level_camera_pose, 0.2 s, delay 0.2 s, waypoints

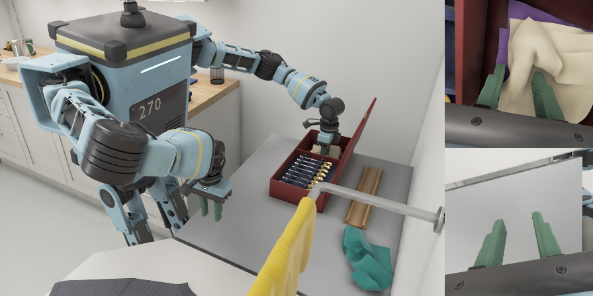R -47 649 738, 1 100 -1, -86 1 51, 34. L 386 714 1136, -1 100 0, 52 0 85, 35. Base. Camera 750, -1 50 86, 100 2 0
R488662435501600499414501551034 L597679534499600500552500585035 B500500500

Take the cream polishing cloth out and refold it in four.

R488662435500600500414500551033 L597678534499600500552500585033
